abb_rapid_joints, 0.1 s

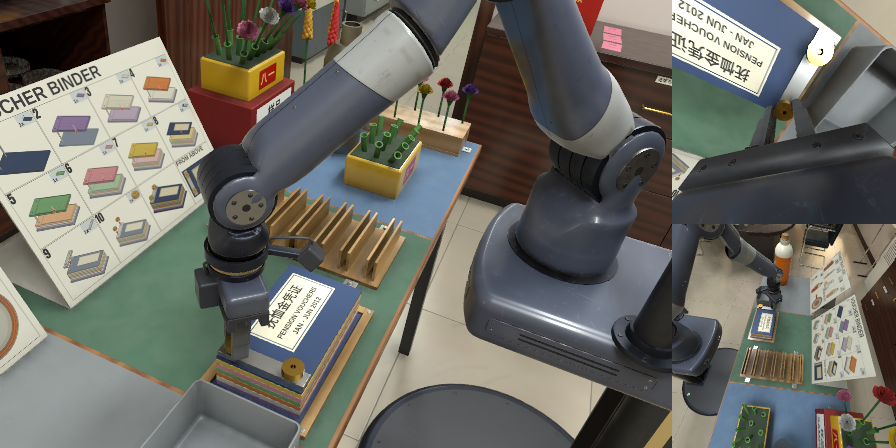R joints -46 52 78 0 50 0, 411 361 86, -1 -1 -100, -72 70 0, 26. Torso joints 509. Base. Camera 158 784 621, 26 -77 -58, -91 -40 11
MoveAbsJ [-45.7,52.2,78.5,0.0,49.8,0.0], vmax, fine, tool0;
g_MoveTo 26.2;
Set_torso [509.3];
Set_base [0.0,0.0,0.0];

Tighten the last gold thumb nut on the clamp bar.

MoveAbsJ [-45.8,52.2,78.3,-0.5,49.6,25.9], vmax, fine, tool0;
g_MoveTo 0.0;
Set_base [0.1,0.0,0.0];
